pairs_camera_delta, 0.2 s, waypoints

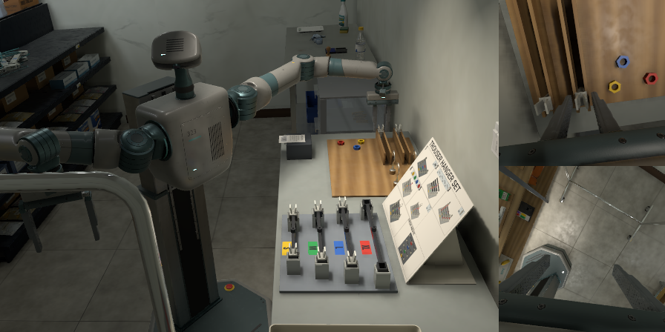R -453 185 1205, 7 88 46, -96 18 -20, 128. L 583 -170 2143, 8 88 47, -99 2 13, 40. Base. Camera 974, -8 -88 -47

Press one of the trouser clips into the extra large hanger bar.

R: position x=+0 y=+0 z=+0 | L: position x=+0 y=+0 z=+0 rotation rx=+0.0 ry=+0.0 rz=-0.1 grip=-40 | base forward=+0 left=+0 turn_left=+0.0
